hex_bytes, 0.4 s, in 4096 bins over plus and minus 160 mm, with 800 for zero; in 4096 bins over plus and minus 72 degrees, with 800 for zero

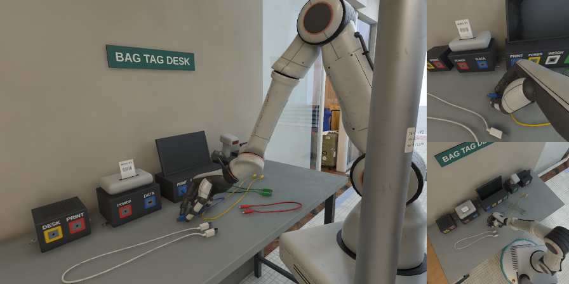R -112 397 726, -55 75 -36, -49 5 87, 9, tips 21 45 177, 22 88 178, 9 62 106, -14 57 94, -30 55 85. Base. Camera 1268, -1 20 98, 100 5 0

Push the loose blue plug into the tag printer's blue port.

8017FB80D800800800FB57FF8438008077B67FB800800800800800800800800800800800800
